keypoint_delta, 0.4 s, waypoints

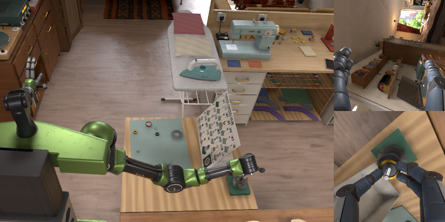R 489 1313 859, 7 99 12, -45 14 -88, 23, tips 0 -20 145, 12 20 147, -12 20 147. L -628 1027 1281, 3 -32 95, 1 95 32, 126, tips 0 75 145, 12 -74 147, -12 -74 147. Base. Camera 2203, 5 71 70, 100 -7 0

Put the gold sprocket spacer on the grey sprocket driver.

R506501511485506471498498496t500504500i500497499m500496499 L500500500501500500500500500 B500500500
